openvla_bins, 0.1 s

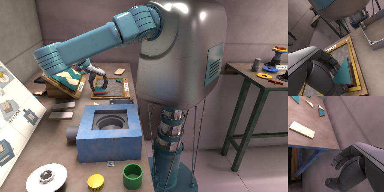R 54 -280 1335, -5 88 47, -79 -32 52, 32, tips 15 23 124, 24 70 125, 7 70 126. L -237 -41 1004, -5 88 47, -87 19 -46, 34, tips 15 -19 125, 23 -71 126, 6 -64 125. Base. Camera 490, 5 -88 -47

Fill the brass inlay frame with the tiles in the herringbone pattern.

128 128 128 128 128 128 84 128 128 128 128 128 128 128 128 128 128 130 129 128 128 128 51 127 128 127 128 129 128 128 128 128 128 128 128
